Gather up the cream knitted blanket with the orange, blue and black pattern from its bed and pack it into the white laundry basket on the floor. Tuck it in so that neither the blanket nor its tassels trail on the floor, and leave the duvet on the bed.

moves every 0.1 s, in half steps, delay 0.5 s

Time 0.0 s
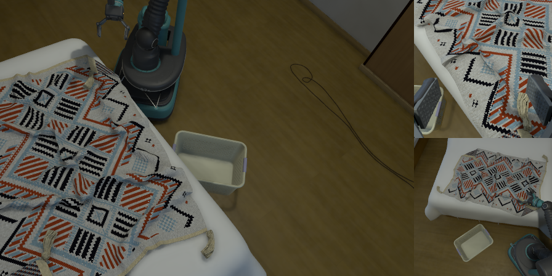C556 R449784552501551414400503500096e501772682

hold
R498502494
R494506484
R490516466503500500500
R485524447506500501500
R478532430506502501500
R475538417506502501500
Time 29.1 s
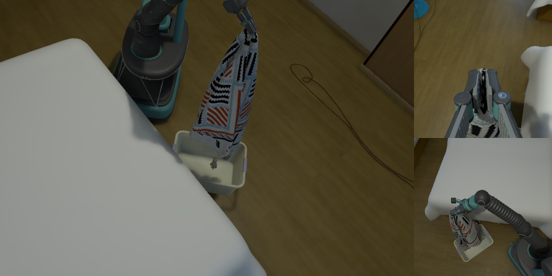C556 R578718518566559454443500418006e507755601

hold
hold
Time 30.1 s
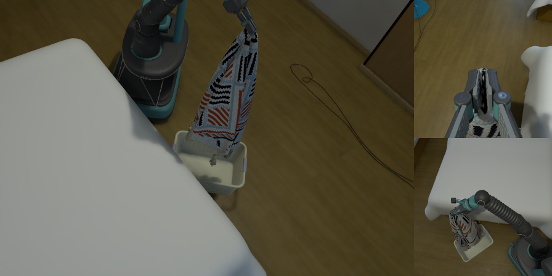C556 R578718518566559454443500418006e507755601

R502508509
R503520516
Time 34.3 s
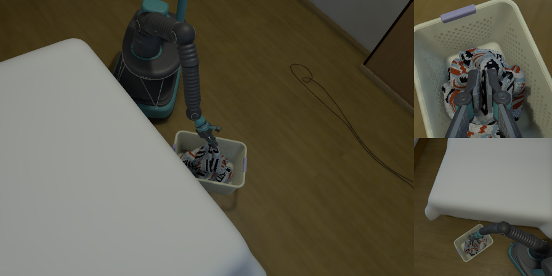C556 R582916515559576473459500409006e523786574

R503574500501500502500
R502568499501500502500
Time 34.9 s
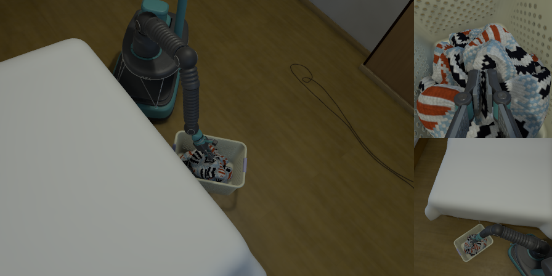C556 R582947515558578475461500408006e529811564

R500526500
R500514500
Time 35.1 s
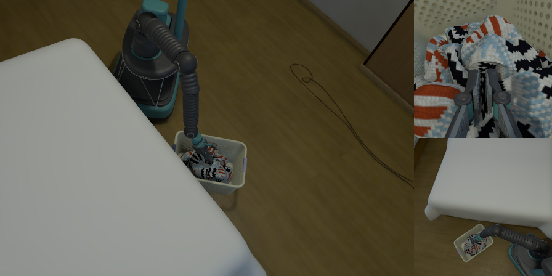C556 R583955515557578476461500408006e531821561

hold
hold
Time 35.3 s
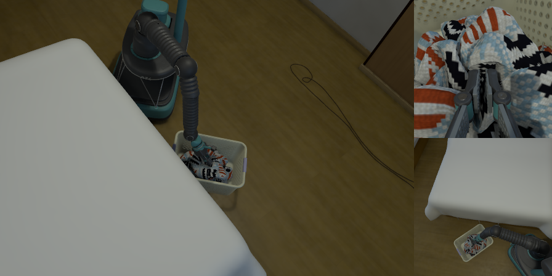C556 R583960515557578476461500408006e531824561

hold
hold
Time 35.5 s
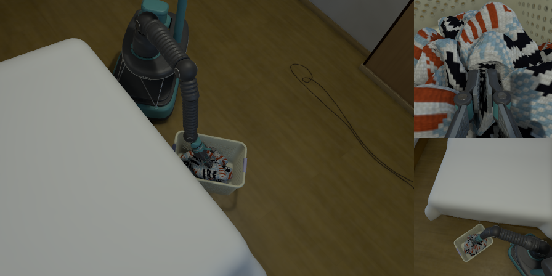C556 R583963515557579476461500408006e531828560

hold
hold
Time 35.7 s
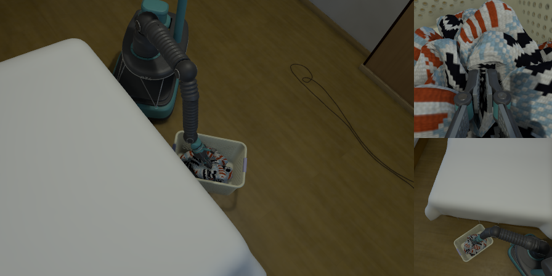C556 R583964514557579476461500408006e532829560

R498504501500500500508
hold
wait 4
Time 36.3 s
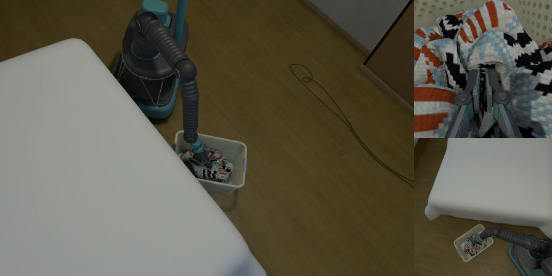C556 R583964514557578476461500408006e532829560

R498504501501500502539
hold
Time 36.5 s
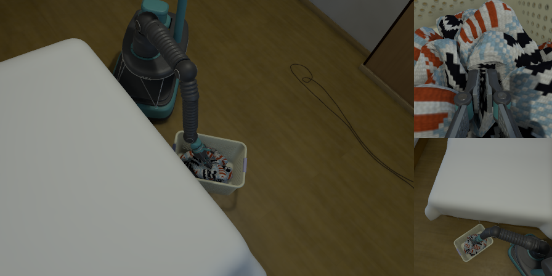C556 R583964514557578476461500408006e532829560

hold
R498502501
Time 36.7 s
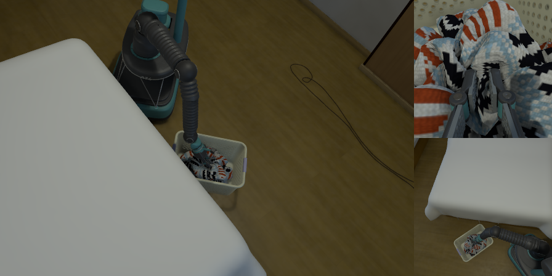C556 R583964514557578476461500408014e532829560

R498500501500500500534
R496494501
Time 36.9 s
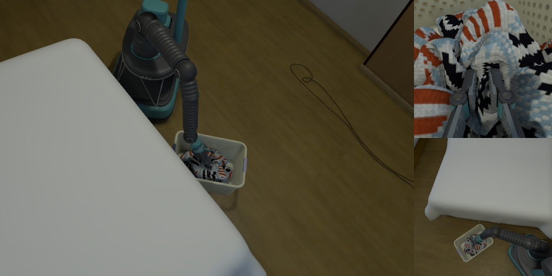C556 R583964514557578476461500408022e532829560

R491486502500500500534
R485466504
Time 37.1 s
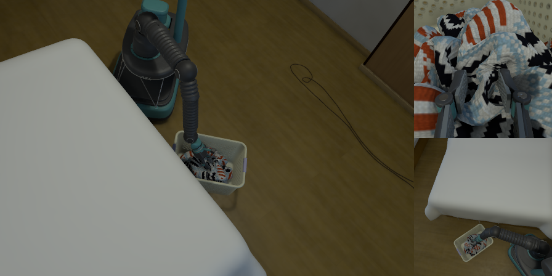C556 R583964515557579476461500408047e532829560

R481446508
R475426510
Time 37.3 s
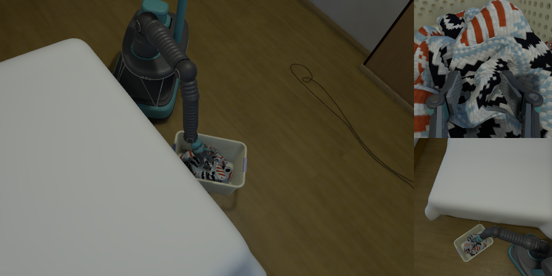C556 R583964515557579476461500408054e532829560

R473416512
R475404510
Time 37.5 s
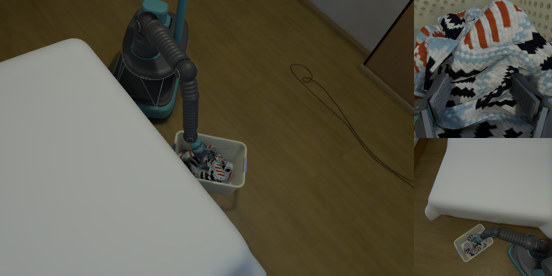C556 R583964515557579476461500408085e532829560

R479398509
R481392508
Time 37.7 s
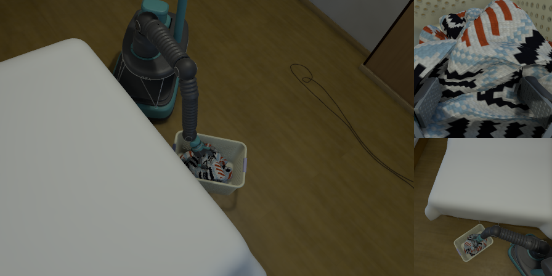C556 R581960515557578476461500408095e531826560

R481388508
R482390507
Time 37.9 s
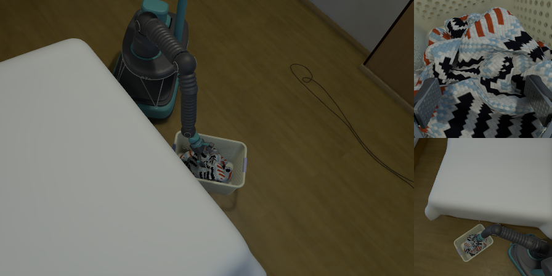C556 R578952517557578475461500408096e529818561

R485398507
R488424505
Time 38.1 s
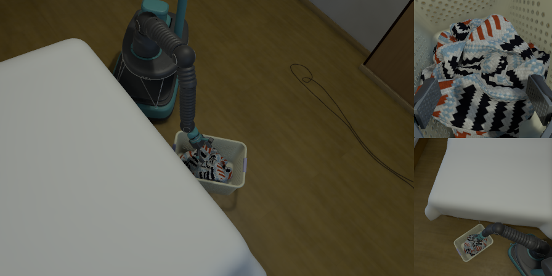C556 R576941518557578475461500408096e526809563

R493450504
R496478501
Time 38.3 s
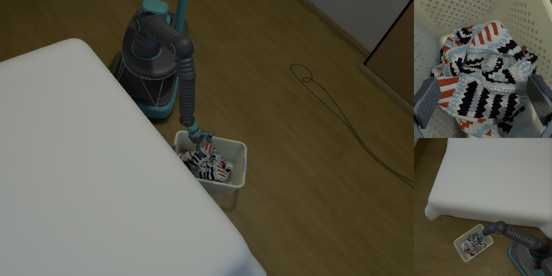C556 R574930519557578475461500408096e523799566

R498492501
hold
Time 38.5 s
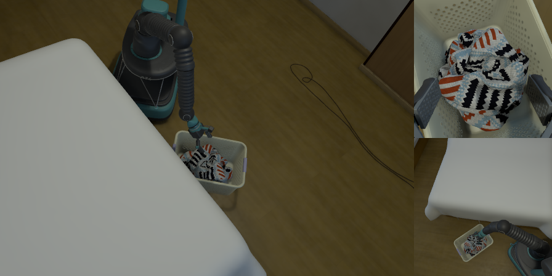C556 R572919519557578475461500408096e520788571

hold
hold
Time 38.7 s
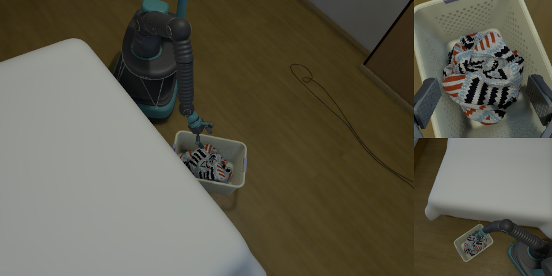C556 R571911520557579476461500408096e517781575

hold
hold
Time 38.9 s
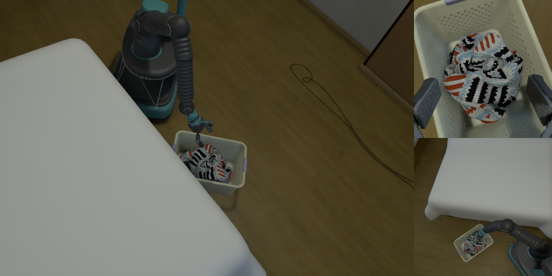C556 R570909520557579476461500408096e516779576

hold
hold
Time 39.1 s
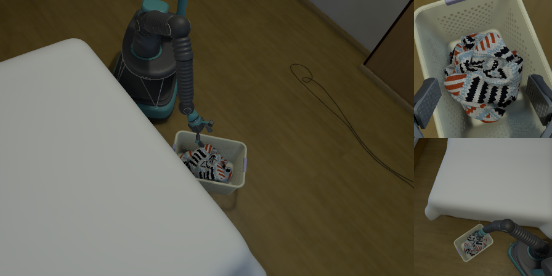C556 R570909520557579476461500408096e516779576

hold
hold
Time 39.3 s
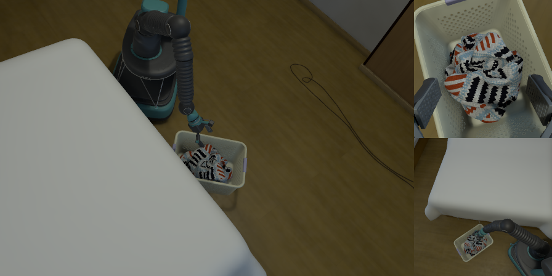C556 R570909520557579476461500408096e516779576

hold
hold
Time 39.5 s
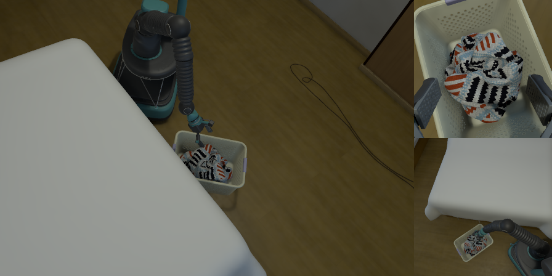C556 R570909520557579476461500408096e516779576

hold
hold
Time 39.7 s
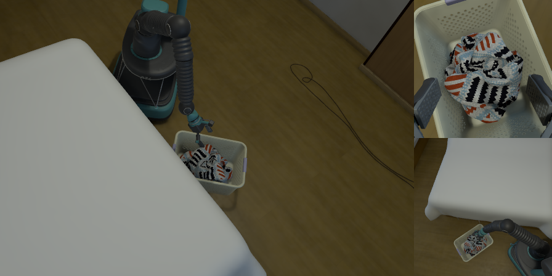C556 R570909520557579476461500408096e516779576

done
